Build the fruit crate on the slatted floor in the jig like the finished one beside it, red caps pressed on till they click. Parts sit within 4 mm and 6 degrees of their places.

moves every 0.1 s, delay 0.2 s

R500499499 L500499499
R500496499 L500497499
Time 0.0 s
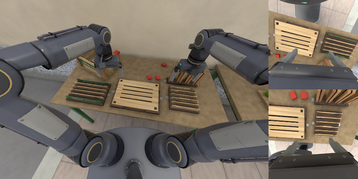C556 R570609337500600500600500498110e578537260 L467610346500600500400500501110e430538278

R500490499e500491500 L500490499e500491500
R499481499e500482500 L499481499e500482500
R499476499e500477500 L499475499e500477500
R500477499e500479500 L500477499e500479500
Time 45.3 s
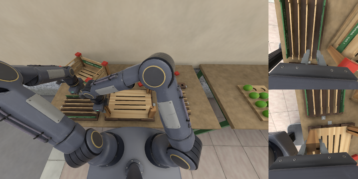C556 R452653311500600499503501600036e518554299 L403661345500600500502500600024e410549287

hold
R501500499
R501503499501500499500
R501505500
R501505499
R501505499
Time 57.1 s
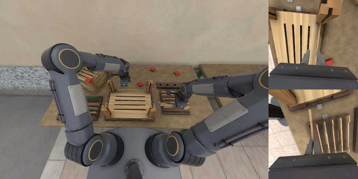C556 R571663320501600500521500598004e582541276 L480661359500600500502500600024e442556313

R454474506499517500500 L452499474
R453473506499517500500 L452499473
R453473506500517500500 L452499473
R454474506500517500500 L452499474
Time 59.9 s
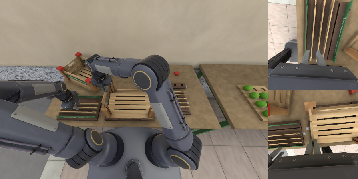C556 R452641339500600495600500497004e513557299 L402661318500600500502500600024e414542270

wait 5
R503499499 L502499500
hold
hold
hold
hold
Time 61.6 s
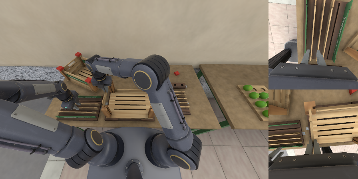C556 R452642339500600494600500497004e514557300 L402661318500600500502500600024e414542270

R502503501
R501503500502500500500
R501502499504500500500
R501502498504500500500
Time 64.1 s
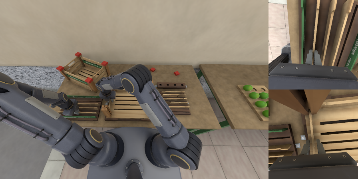C556 R453680339500600500600500497023e503571305 L390686317500600500502500600005e401556286

L501499499
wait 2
R501492499 L501491499
R502483499 L501482499
R508472500500497500500 L503468499
R517467502500494500500 L506456499
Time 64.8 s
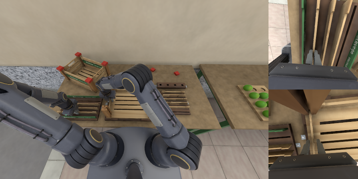C556 R453678339500600500600500497023e504571305 L390684316500600500502500600005e401555285

R531467506500490500500 L513448499
R541472508500487500500 L520449498
R547476509500484500500 L523450498499500501500
R549477509500483500500 L525450498
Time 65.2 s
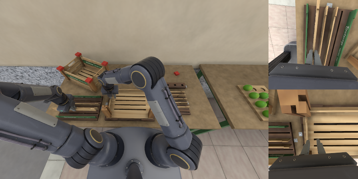C556 R462665341500600500600500508023e512562304 L393666316500600500502500600005e409545274

R551477510500483500500 L527450497
R551477509500483500500 L528452497500500500500
R550478509500483500500 L531460497
R551478510500483500500 L536467498
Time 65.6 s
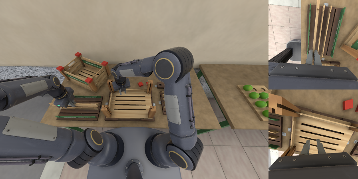C556 R482656345499600500595500532023e530553304 L404645316499600500502500600005e420538258

R551479510500483500500 L543478497500500500500
R551481510500483499500 L549487497
R552485509500483499500 L553496496500500501500
R551490510500483500500 L554501496
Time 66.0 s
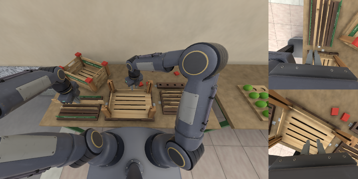C556 R503647349499600500584501555023e547547301 L420633315499600500502500600005e426536247

R553494510500483500500 L555503496
R554497510500483500500 L556504497
R554499510500483500500 L556504497
R554500511500483500500 L557505497
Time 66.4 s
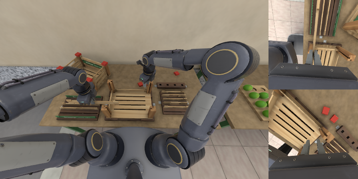C556 R525643353500600500568500574023e562545298 L442633313497600500502500600005e424537247

R553502511500483500500 L556505496
R552506510501482499500 L557505496500500500500
R550513509501482499500 L556505497
R547519509500483500500 L553505497
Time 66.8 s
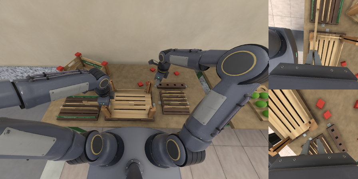C556 R548644358499600499547501588023e573546295 L466635312497600500502500600005e421537260

R544527508500483500500 L546505497
R542532507500483500500 L537506497
R538533507501483500500 L523507498
R535531507501485500500 L513508498
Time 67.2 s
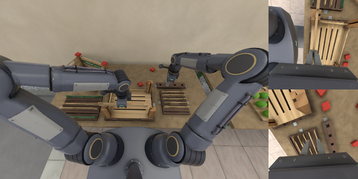C556 R567653362499600500523501597023e580551297 L486637310496600499502501600005e425540281

R526523504500489499500 L505506499
R517514502500493499500 L501503499
R507506501501496500500 L498501499
hold
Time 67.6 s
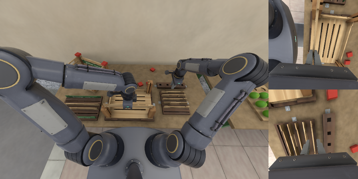C556 R580665364500600499504501600023e587558302 L492640310497600499502501600005e430541288

hold
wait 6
R498499499 L499500499
L498500499
hold
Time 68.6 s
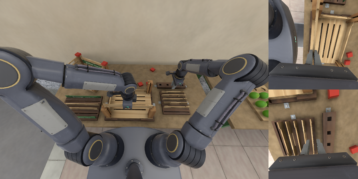C556 R582666365499600500502500600023e589560303 L491641310497600499502501600005e430541288

hold
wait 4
L500501499501500500500
L500504498
L499505498
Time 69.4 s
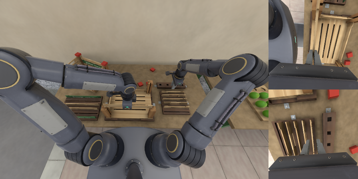C556 R581666365499600500502500600023e589560303 L491641310497600499502501600005e430541288

L499505499
L501504500
L502503499
L502502499500500499500
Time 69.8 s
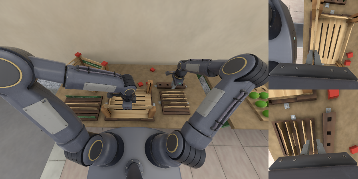C556 R581666365499600500502500600023e588560303 L491643310497600500502500600005e430542289

L500502499500500498500
L498503499500500497500
L497503499
L498502499500500498500
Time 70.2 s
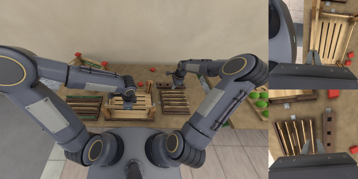C556 R581666365499600500502500600023e588560303 L492644310498600500502500600005e431542290

hold
hold
hold
R503504498 L500507499
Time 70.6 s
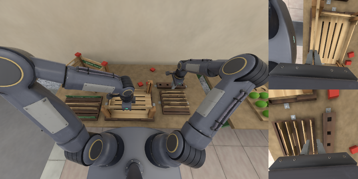C556 R581666365499600500502500600023e589560303 L491645310501600500502500600005e430542290

R508511497 L500516499e505506516
R513522496 L500531499e510511526
R514529496 L500542499e517515532
R510533496 L500549499e524518535
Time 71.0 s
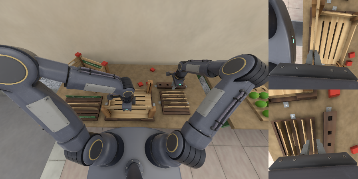C556 R583669364500600500502500600023e589561304 L491649310501600500502500600005e431543293

R506531497 L499551498e529520536
R501522498 L499546498e529520531
R500513499 L499538498e526518524
R499505499 L499525499
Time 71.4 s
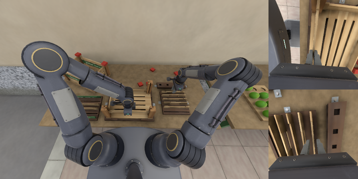C556 R587682363499600500502500600023e592567308 L491668310500600500501500600005e440550307

R499501499500500499476 L500511499500500500519
R499499499 L500503499
R499500499500500500500 L499500499
hold
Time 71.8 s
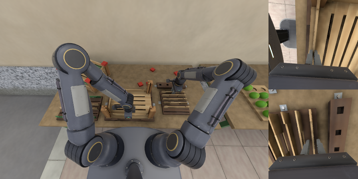C556 R587686363500600500502500600023e592569309 L491680310500600500502500600005e448556314

hold
hold
hold
hold
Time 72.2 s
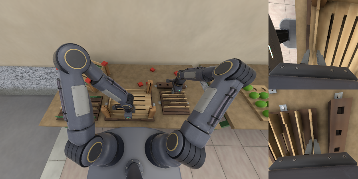C556 R587686363500600500502500600004e592570310 L491680310500600500502500600024e448556314

R500491499 L500492499
R499482499 L498484500
R497468498500502500500 L493472502
R494460497500505500500 L485465506
R490459495500510500500 L474464511
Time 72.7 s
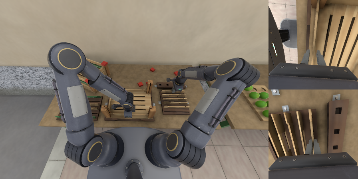C556 R587681363500600500502500600004e592568308 L491676310500600500501500600024e446554312

R485465493500514499500 L464468516
R482470491499518499500 L458471519
R481473490499519499500 L457473520
R481473490500519499500 L457473520
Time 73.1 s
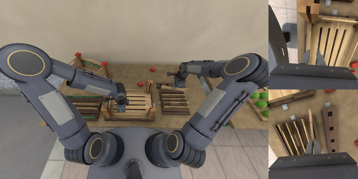C556 R583665361501600500519500598004e588558301 L479661316501600500501500600024e429547299

R481473490500519499500 L457472520
R481473490500520500500 L456474520
R481474490499520500500 L456478520
R480473491499520500500 L454484521
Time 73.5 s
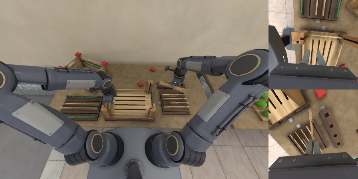C556 R575654357502600500546500589004e583550295 L461650325501600500501500600024e418543283

R480473490499519499500 L454490521
R480477489500519499500 L454500521
R478479488500520500500 L453507522
R476484488499520500500 L453514522500500501500
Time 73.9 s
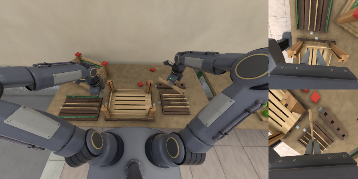C556 R567643353502600498569500572004e578545289 L442644334501600500502500600024e415542275

R474489487499520500500 L454518522
R472495485499519500500 L455521521
R471498485499519500500 L456521520e481520519
R469499484499520500500 L456521520
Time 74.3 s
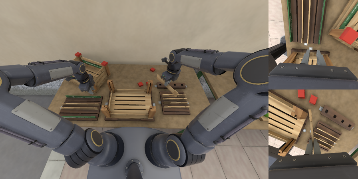C556 R556638348502600497587500549004e575542284 L423650344501600499502501600024e410546280

R469500484499520500500 L460520519
R469500484500520500500 L470515514
R471500485500519500500 L481509509
R476501487499516500500 L492503504
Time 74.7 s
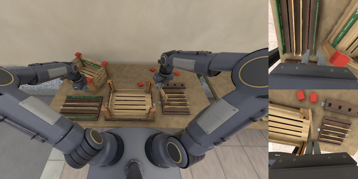C556 R543638342501600496597500523004e571540283 L405659352501600499501501600024e403555288

R481503489499513500500 L498500500
R487505493500509500500
R492506495500505501500
R498505498500502501500
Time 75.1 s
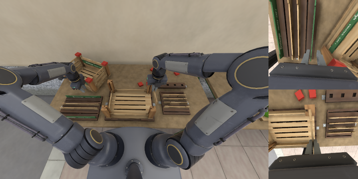C556 R533639337501600495600500501004e567539283 L402661354500600500502500600024e401558290

R500504499
hold
hold
hold
